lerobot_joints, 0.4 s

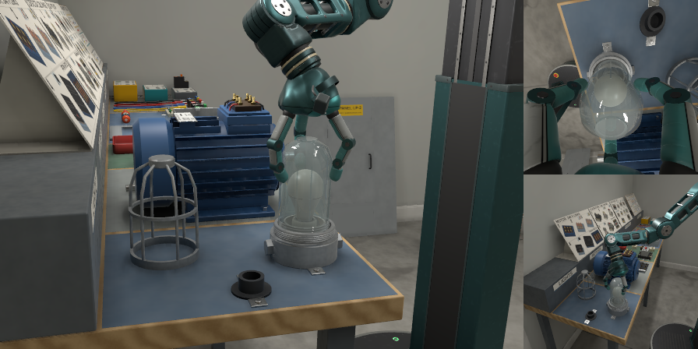R joints -22 39 48 38 -101 72, 497 239 153, 0 0 -100, 67 -74 0, 79, tips 0 -47 152, 41 24 152, -41 24 152. Torso joints 842. Base. Camera 928 1007 387, -40 -88 -27, -91 41 2
{"j1.pos": -22.0, "j2.pos": 38.8, "j3.pos": 48.1, "j4.pos": 37.6, "j5.pos": -100.6, "j6.pos": 72.3, "grip.pos": 53, "thumb_x.pos": 0.0, "thumb_y.pos": -47.4, "thumb_z.pos": 152.2, "index_x.pos": 41.3, "index_y.pos": 23.9, "index_z.pos": 152.4, "middle_x.pos": -41.2, "middle_y.pos": 23.8, "middle_z.pos": 152.2, "t1.pos": 842.0, "forward.pos": 0.0, "left.pos": 0.0, "turn_left.pos": 0.0}

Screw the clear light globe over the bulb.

{"j1.pos": -21.9, "j2.pos": 38.8, "j3.pos": 46.1, "j4.pos": 37.8, "j5.pos": -97.5, "j6.pos": 72.3, "grip.pos": 43, "thumb_x.pos": 0.0, "thumb_y.pos": -35.3, "thumb_z.pos": 150.3, "index_x.pos": 26.3, "index_y.pos": 12.8, "index_z.pos": 148.5, "middle_x.pos": -25.3, "middle_y.pos": 11.8, "middle_z.pos": 148.2, "t1.pos": 842.0, "forward.pos": 0.1, "left.pos": 0.0, "turn_left.pos": 0.0}
